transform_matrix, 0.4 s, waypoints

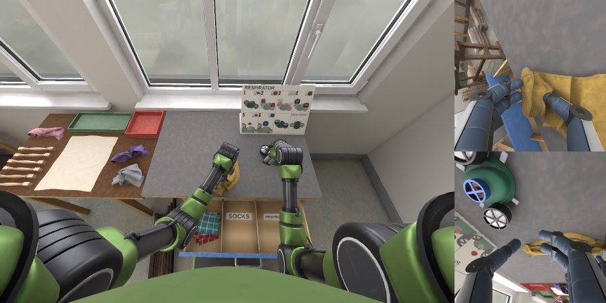R 530 -195 892, 25 27 -93, -92 37 -14, 29, tips 0 -24 145, 12 22 147, -12 23 147. L 414 54 789, -47 43 -77, 57 -52 -64, 22, tips 0 20 145, 12 -20 147, -12 -20 146. Base. Head 0 57. Camera 103 -1 1601, 54 0 -84, 0 -100 0
right matrix: -0.307 -0.918 0.252 0.530 -0.889 0.371 0.269 -0.195 -0.340 -0.142 -0.930 0.892; gripper: 0.029; thumb: 0.000 -0.024 0.145; index: 0.012 0.022 0.147; middle: -0.012 0.023 0.147
left matrix: 0.676 0.568 -0.470 0.414 0.737 -0.518 0.435 0.054 0.004 -0.640 -0.768 0.789; gripper: 0.022; thumb: 0.000 0.020 0.145; index: 0.012 -0.020 0.147; middle: -0.012 -0.020 0.146
base: 0.000 0.000 0.000
head: 0.002 0.999

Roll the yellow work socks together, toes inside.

right matrix: -0.307 -0.917 0.253 0.530 -0.889 0.371 0.268 -0.195 -0.340 -0.142 -0.930 0.892; gripper: 0.030
left matrix: 0.676 0.691 -0.256 0.420 0.737 -0.633 0.237 0.049 0.002 -0.349 -0.937 0.788; gripper: 0.029; thumb: 0.000 0.025 0.146; index: 0.012 -0.021 0.147; middle: -0.012 -0.021 0.146
